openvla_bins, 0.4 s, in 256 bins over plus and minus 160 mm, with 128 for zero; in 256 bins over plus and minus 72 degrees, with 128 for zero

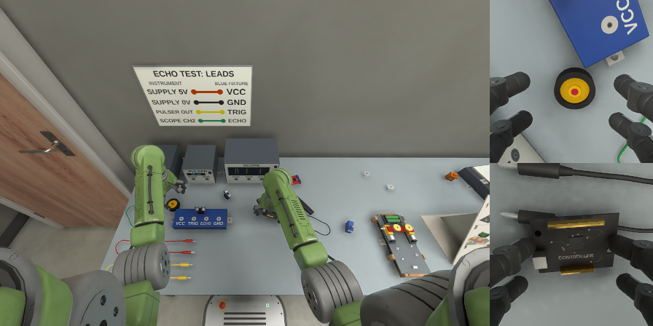R 105 216 816, 0 62 79, 94 27 -21, 59, tips 18 -37 146, 18 38 147, -18 48 147, -18 -47 147. L -297 141 785, 0 62 79, -50 68 -54, 67, tips 19 42 146, 18 -41 147, -18 -42 147, -18 42 147. Base. Head 0 52. Camera 1601, 0 -62 -79

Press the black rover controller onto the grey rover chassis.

128 125 124 128 128 128 125 128 124 128 128 127 128 128 128 128 128 128 128 128 128 128 128 128 128 136 128 128 128 128 128 128 128 128 128 128 128 128 128 128 128 128 128
